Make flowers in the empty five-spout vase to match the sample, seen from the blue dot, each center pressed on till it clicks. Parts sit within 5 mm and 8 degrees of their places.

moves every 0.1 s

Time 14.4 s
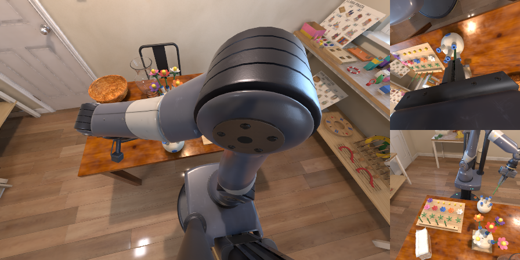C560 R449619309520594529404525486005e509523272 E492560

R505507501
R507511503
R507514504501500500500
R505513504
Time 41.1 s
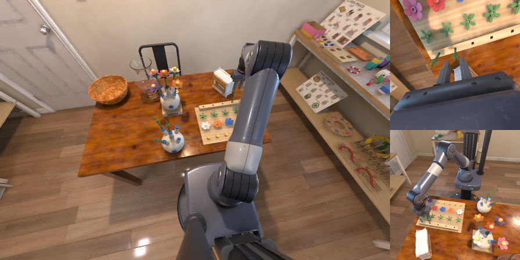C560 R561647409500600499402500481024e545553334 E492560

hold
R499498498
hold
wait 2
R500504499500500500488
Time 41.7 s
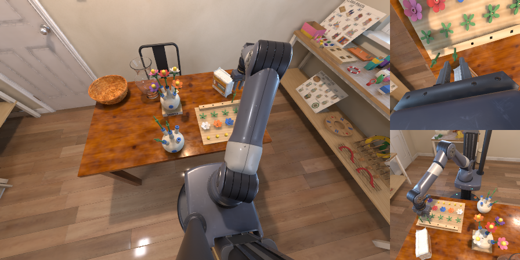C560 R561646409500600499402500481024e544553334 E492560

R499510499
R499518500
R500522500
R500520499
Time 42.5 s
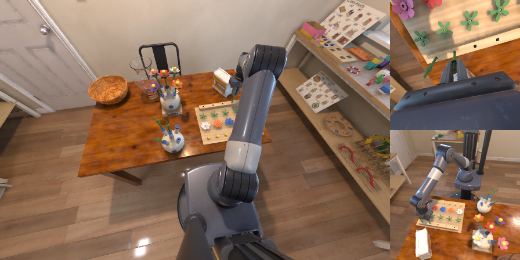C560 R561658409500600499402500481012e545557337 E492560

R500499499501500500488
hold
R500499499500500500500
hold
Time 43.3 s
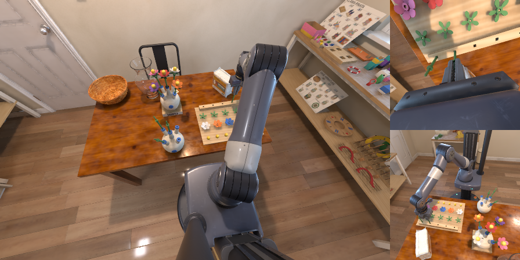C560 R561655409500600499402500481005e545556336 E492560

R498472496
R488469485501500502500
R477473471502500503500
R469480462502500503500
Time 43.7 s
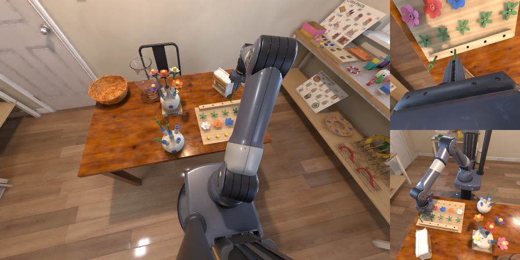C560 R556644403498600501402498481005e542546328 E492560

R465485458502500504500
R465488457502500504500
R465489456502500504500
R465489456502500505500
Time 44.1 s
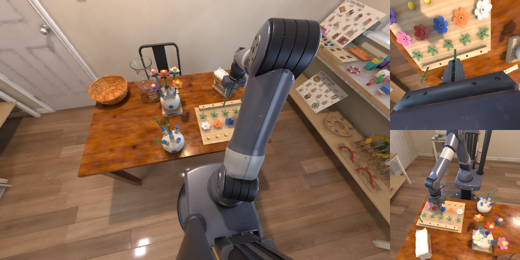C560 R541638384493600505402494481005e535533311 E492560

R465488456502500505500
R465488457502500504500
R465488457503500504500
R465488457503500504500
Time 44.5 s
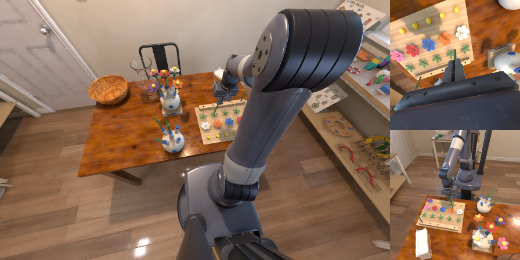C560 R525633365487599509402489481005e530525292 E492560

R464488456502500505500
R465489457502500505500
R465488457502499505500
R465488458502499504500
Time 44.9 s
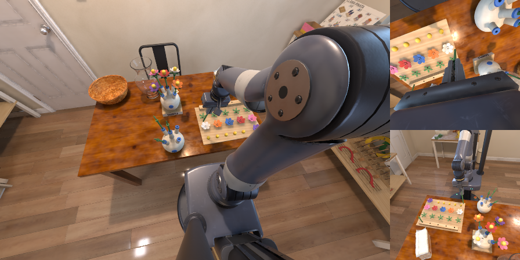C560 R512629349482597513403484481005e529521271 E492560

R464488457502500504500
R464488457502500505500
R465488458502500505500
R467489460502500505500
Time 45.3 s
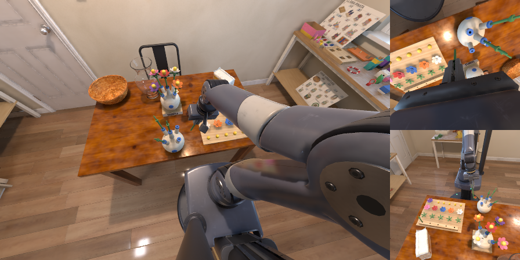C560 R494623328476595517404479480005e536523251 E492560

R470490465501499504500
R478492475501499503500
R486494484
R493497493500500502500
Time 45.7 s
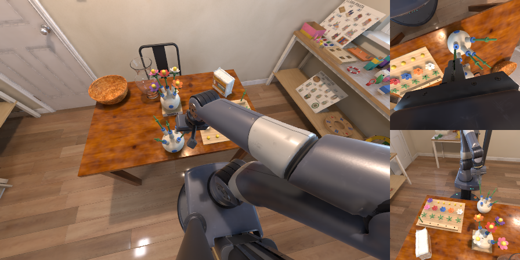C560 R485620316472594519405476479005e546525244 E492560

hold
hold
hold
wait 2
R501500501
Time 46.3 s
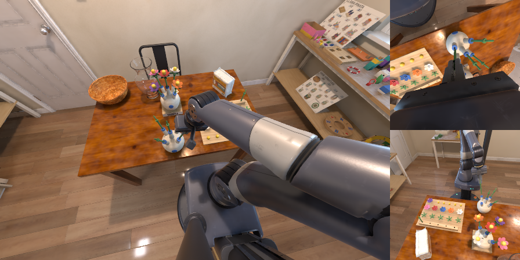C560 R484620315471594519406475479005e546526244 E492560

hold
hold
hold
R500503501
R499506501500500499500
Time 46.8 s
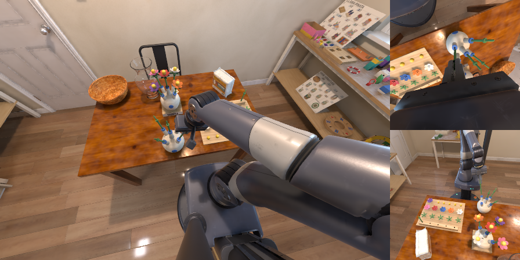C560 R484620316471594519406475479005e546525245 E492560

R498509502
R497511502
R497511502
R498509502
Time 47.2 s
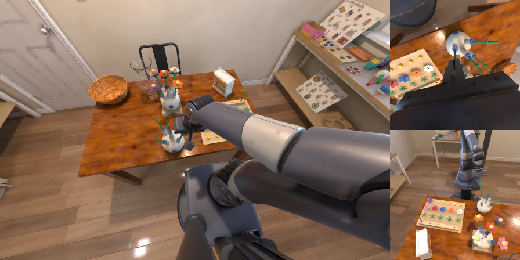C560 R483625316472594519405476479005e543524249 E492560

R497510503
R496512503
R496515504
R495517504
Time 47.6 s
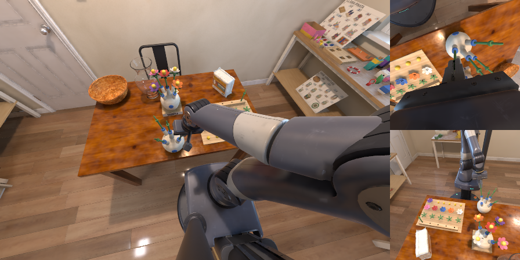C560 R481630318472594519405476479005e539522255 E492560

R496514503
R498509502
R499504501
R500502501
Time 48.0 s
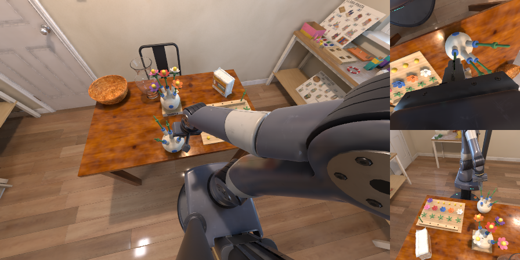C560 R480634319472594519405476479005e536522259 E492560

hold
hold
R500502501500500500511
hold
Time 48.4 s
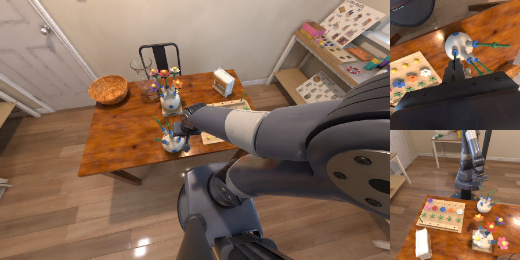C560 R480634319471594519405476479008e535522259 E492560

hold
hold
R500500500
R502496499
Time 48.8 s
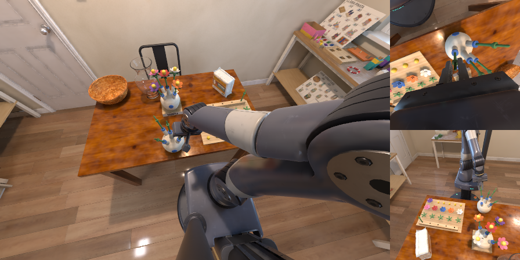C560 R480634318472594519405476479016e536522259 E492560

R505487497
R508477495
R515476502500500499508
R526484515499500498500
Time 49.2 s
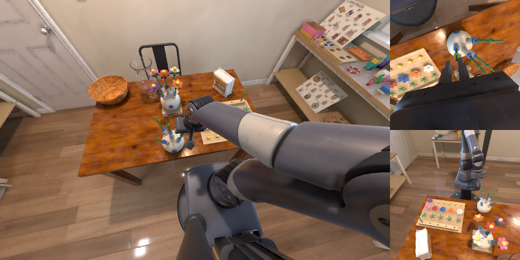C560 R485625319472594519405476479022e541523251 E492560

R533494527498500497500
R536503534498500497500
R537509537498500497500
R539511538498500496500
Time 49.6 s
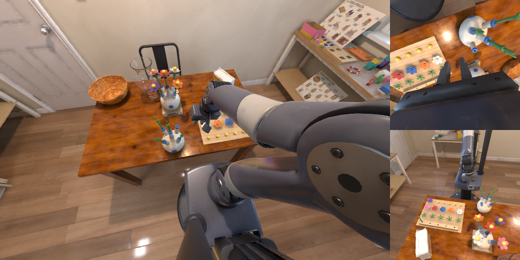C560 R500627333475596516404479479024e533522255 E492560

R538510538498501495500
R538510538498501496500
R538510538498500496500
R538510538498500496500
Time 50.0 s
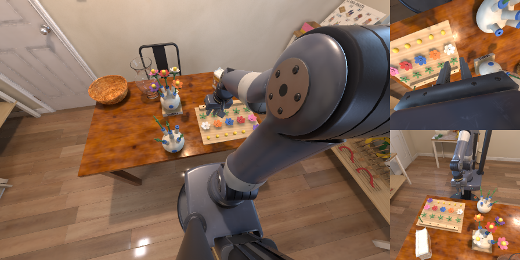C560 R516631350480597512403483480024e529521273 E492560

R537510537498500496500
R538510538498500496500
R538510538498500496500
R538510537498500496500
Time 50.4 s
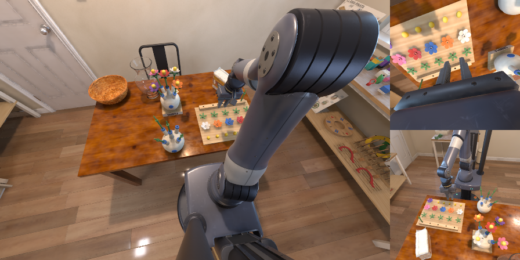C560 R533635366485598509403487481024e532525292 E492560

R537509537498500496500
R536509537498501496500
R537510537498501496500
R537509536499500496500
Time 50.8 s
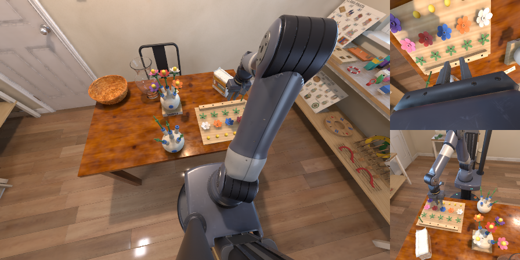C560 R548639382490599505402491482024e538532309 E492560

R537509537499500496500
R536509537498500496500
R536509536498500496500
R537509536498500496500
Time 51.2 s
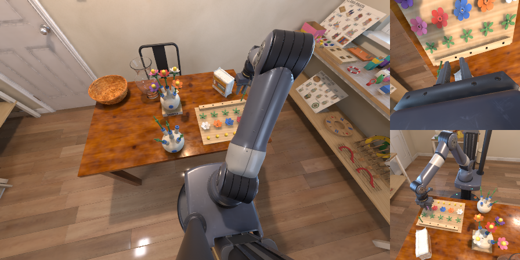C560 R564643398496600502402496481024e545543323 E492560

R535508534498500497500
R532507531499500497500
R525505525499500497500
R516504516
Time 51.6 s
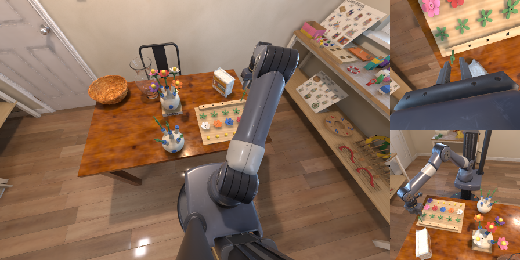C560 R576646411499600499402499481024e552557335 E492560

R509502508
R504500503
hold
R499499499
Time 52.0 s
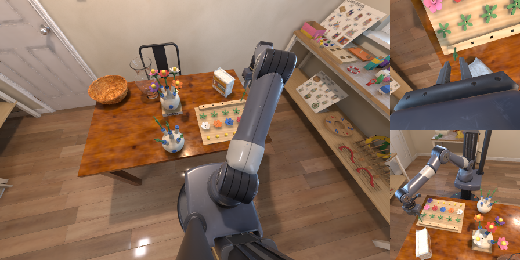C560 R578647413500600499402500481024e553560337 E492560

hold
R500501499500500499488
R500506499500500500500
R499514500
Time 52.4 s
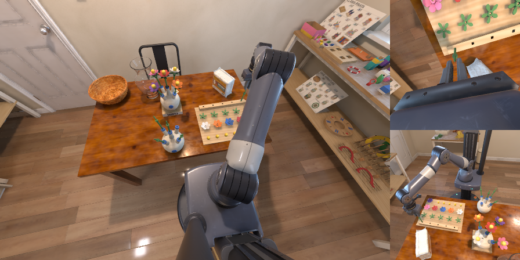C560 R578649413500600499402500481012e553560337 E492560

R500521500
R499522499
R500516499
R500509499
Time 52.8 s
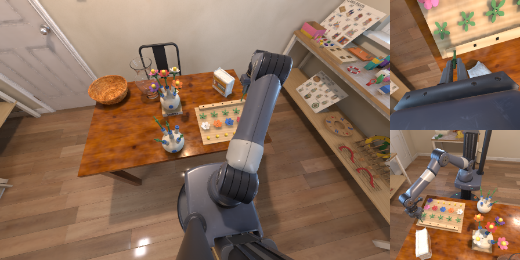C560 R578657413500600499402500481012e554564340 E492560

R500503499
hold
R500499499500500500488
hold
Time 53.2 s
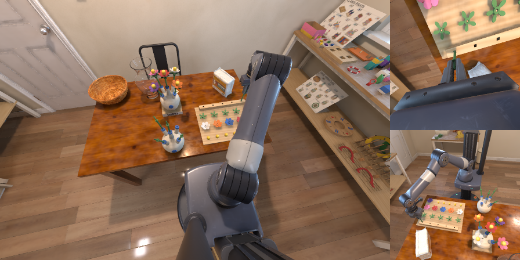C560 R578658413500600499402500481006e554564340 E492560

hold
hold
hold
R500495499
R500489499
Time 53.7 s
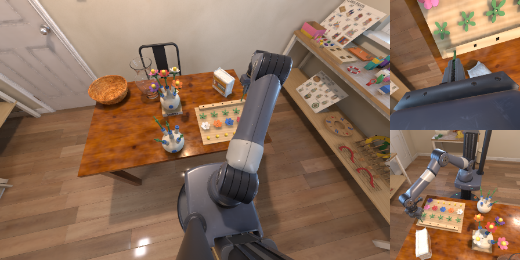C560 R578656413500600499402500481005e554564340 E492560

R500479499
R497472497
R484470489499500501500
R470473480498500502500
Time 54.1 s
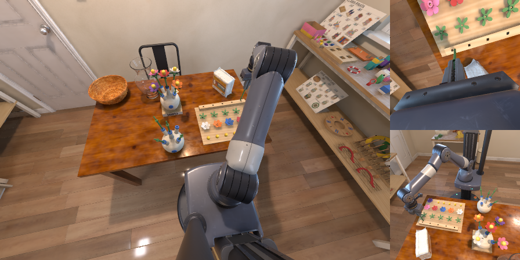C560 R575647411499600499402499481005e551558336 E492560

R460479474497500502500
R455485472496500503500
R453488471495500503500
R453489470495500503500
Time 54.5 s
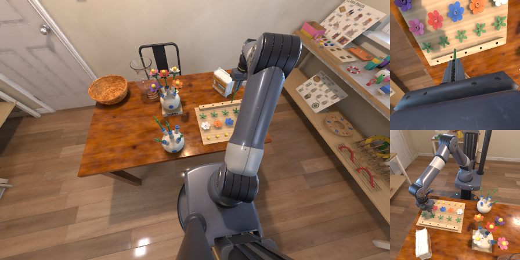C560 R554639398496600493402494482005e543546328 E492560

R453488470495500503500
R453488470496500503500
R454489471496500503500
R454488471496500504500
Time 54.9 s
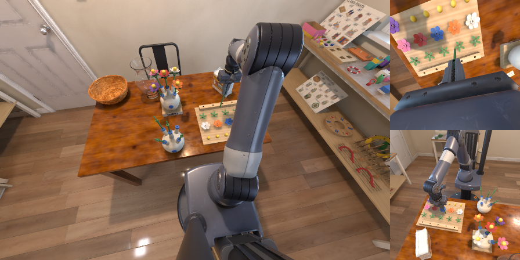C560 R534634385492599487402489482005e534538319 E492560

R453488470495500504500
R454488470495500503500
R454488471496500503500
R454488471496500503500
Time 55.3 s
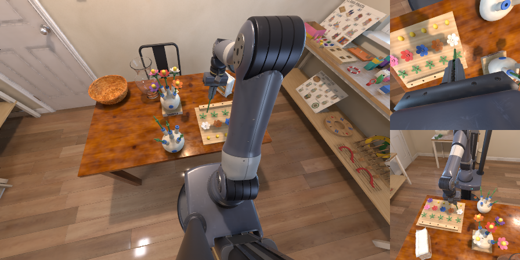C560 R513629372488597481403484483005e527532310 E492560

R454489472496500503500
R454489472496500503500
R454488471496500504500
R455488471496500504500
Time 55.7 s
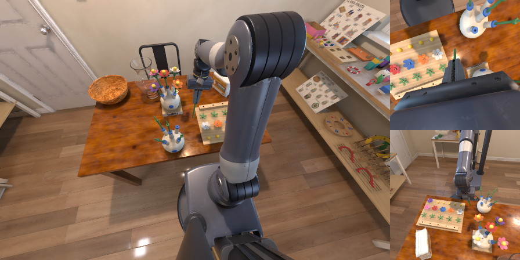C560 R496625361484596476403480484005e521529302 E492560

R458489473496500503500
R462490477496500503500
R473492483
R484495489498500502500
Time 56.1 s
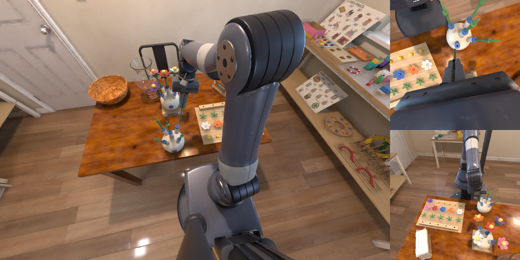C560 R479620351481594471404476485005e518527298 E492560

R493498495
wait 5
R501499499
hold
hold
R501500499
hold
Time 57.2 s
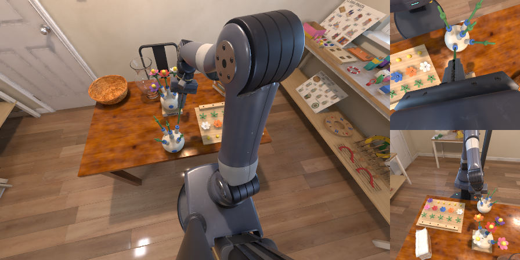C560 R478620350480593470404475485005e517527297 E492560

hold
R500502499
R499505498501500499500
R498508497
R497509496
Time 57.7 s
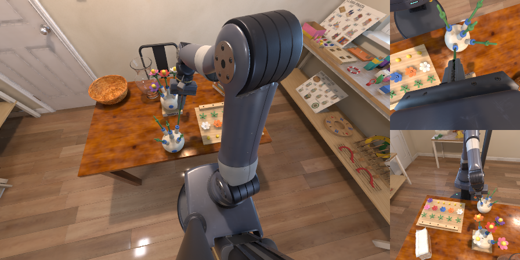C560 R477622349481594471404476485005e517527297 E492560

R498509497
R499509497
R499510497
R498512495
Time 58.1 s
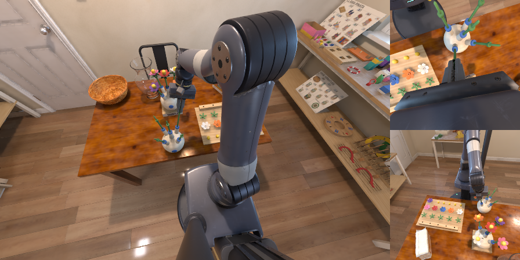C560 R476627348481594471404476485005e516528299 E492560

R498515495
R497516494
R498514495
R499509496
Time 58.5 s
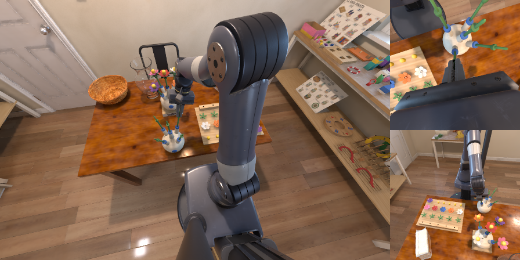C560 R475633346481594471404476485005e514529300 E492560

R500504498
hold
hold
R500502499500500500511
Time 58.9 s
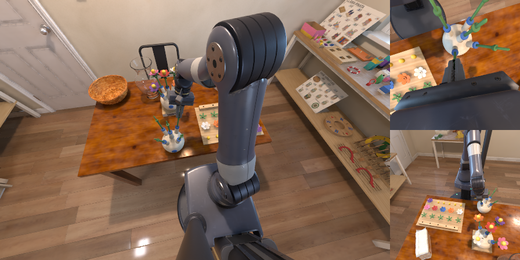C560 R474634346481594471404476485005e514529301 E492560

hold
hold
hold
R501499499
R502495500
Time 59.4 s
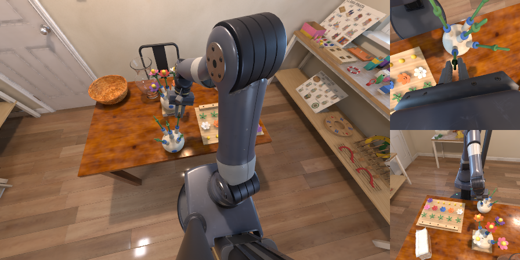C560 R475634346481594471404476485016e514529300 E492560

R503487504
R505477507
R512480513501500499540
R522495521504500497540
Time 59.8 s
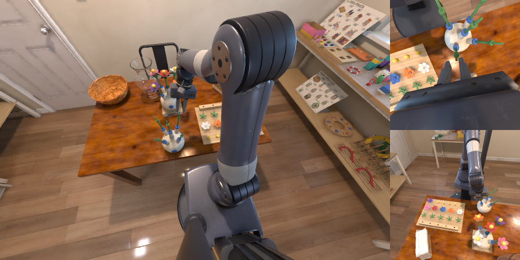C560 R478627351482594472404477485025e516528299 E492560

R527514526506500496540
R527529526507500496533
R526537525507500495500
R524539523507500495500
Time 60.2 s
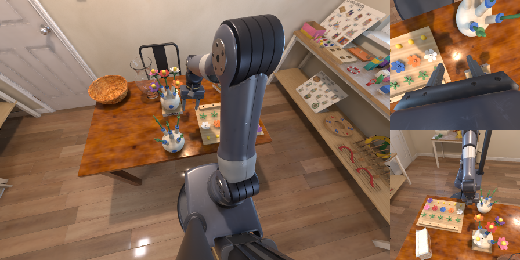C560 R490640362488598481403485483061e517531306 E492560

R524541522507499496500
R525541522507499496500
R524540523507500495500
R524540523507500495500
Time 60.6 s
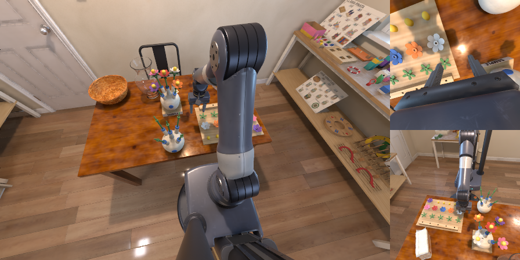C560 R500658372495599491402493481063e517538318 E492560

R523538521507500496500
R521534519506500497500
R516526515505500497500
R511518510
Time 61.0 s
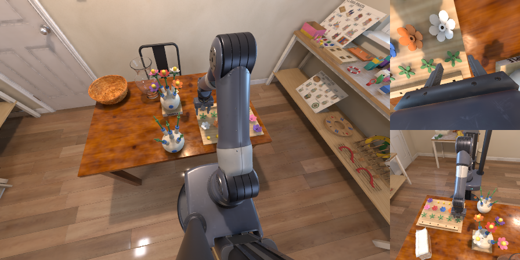C560 R507670379499600498402499481063e518546328 E492560

R506509505502500499500
hold
hold
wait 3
R500499499
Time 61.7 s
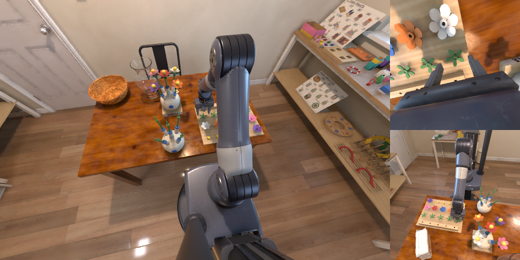C560 R509673380500600499402500481063e518547329 E492560

hold
hold
R501504499
R501509499
R501515498
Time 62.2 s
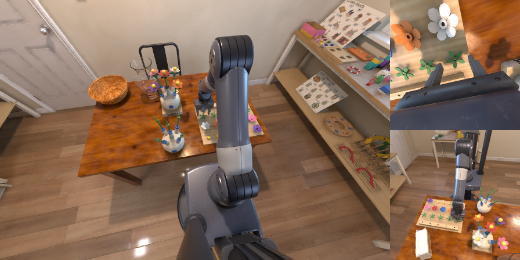C560 R509676380500600499402500481063e518548330 E492560

R501520499
R501517499
R501511500
R501505499
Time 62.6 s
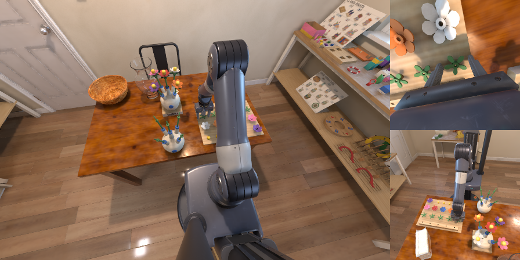C560 R509682380500600499402500481063e517553334 E492560

hold
hold
R500499499500500500476
hold
hold
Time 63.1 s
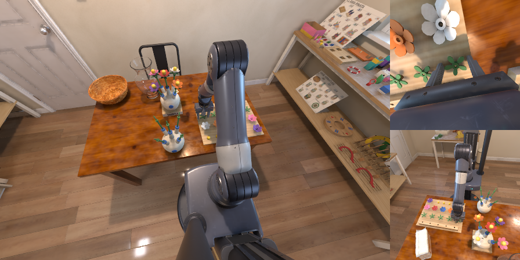C560 R509682380500600499402500481053e517553334 E492560

hold
hold
hold
R501498500
R501492500
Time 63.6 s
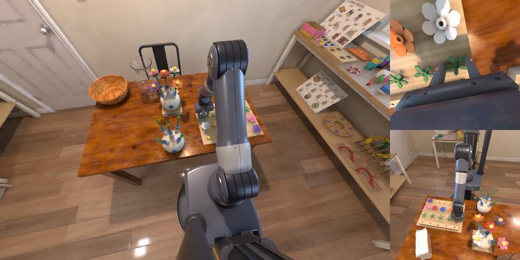C560 R509682380500600499402500481047e517553334 E492560

R500483498
R496471493501500499500
R491461489502499499500
R486456482502499498500
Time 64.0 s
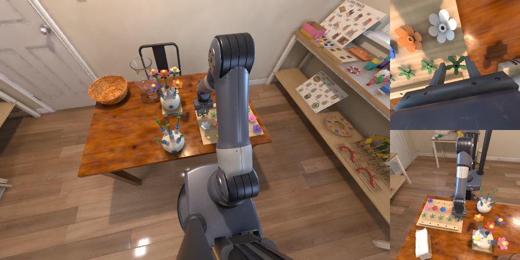C560 R507670377501600501402501480047e517545326 E492560

R484456478502499498500
R482455477502499498500
R482456477502499498500
R482455477502498498500
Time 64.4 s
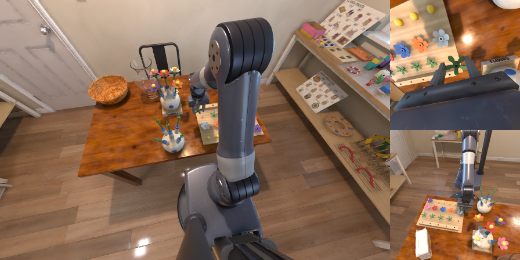C560 R499651368504600505402505479047e516532308 E492560

R483456477502498499500
R482455477502499499500
R482456477502499498500
R481456476502499498500
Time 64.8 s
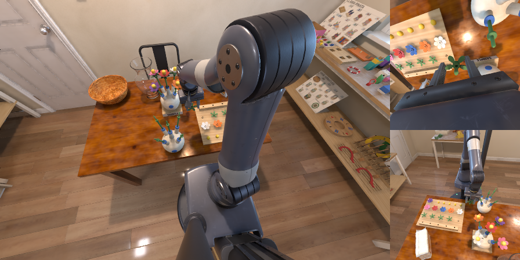C560 R491632358507599509403509477047e518525291 E492560

R479459473502499498500
R475469469503498497500
R471477465504497497500
R470481463504497497500
